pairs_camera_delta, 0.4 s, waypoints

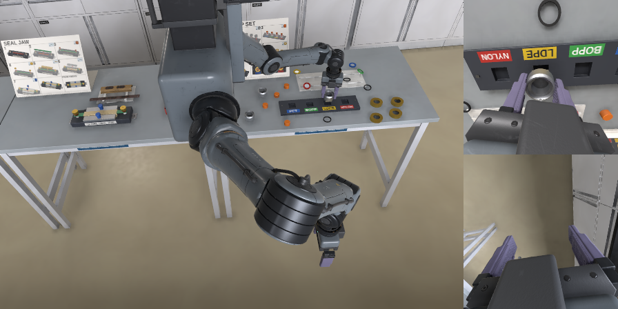R 266 272 1060, 7 64 77, 2 77 -64, 94. L 476 -292 1759, 6 63 77, -98 -12 18, 47. Base. Camera 1265, -6 -64 -77

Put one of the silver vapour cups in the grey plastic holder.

R: position x=+0 y=+0 z=+0 | L: position x=+0 y=+11 z=+14 rotation rx=+0.0 ry=-0.1 rz=+0.0 grip=-6 | base forward=+0 left=+0 turn_left=+0.0
